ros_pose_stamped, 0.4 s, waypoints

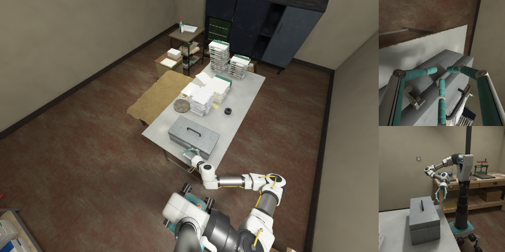R 352 224 174, 36 70 -62, 53 39 75, 26, tips 0 -20 200, 17 10 200, -17 9 200. Camera 52 29 1141, 45 26 -85, 50 -87 0
pose: {position: {x: 0.3516, y: 0.2240, z: 0.1743}, orientation: {x: 0.339, y: 0.833, z: 0.435, w: 0.036}}
gripper: {position: 0.0262}
thumb: {thumb_x: 0.0000, thumb_y: -0.0195, thumb_z: 0.1998}
index: {index_x: 0.0171, index_y: 0.0096, index_z: 0.1998}
middle: {middle_x: -0.0170, middle_y: 0.0095, middle_z: 0.1998}

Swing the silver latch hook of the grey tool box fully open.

pose: {position: {x: 0.3575, y: 0.1829, z: 0.1456}, orientation: {x: 0.465, y: 0.734, z: 0.470, w: 0.158}}
gripper: {position: 0.0257}
thumb: {thumb_x: 0.0000, thumb_y: -0.0197, thumb_z: 0.1998}
index: {index_x: 0.0170, index_y: 0.0094, index_z: 0.1998}
middle: {middle_x: -0.0169, middle_y: 0.0093, middle_z: 0.1998}
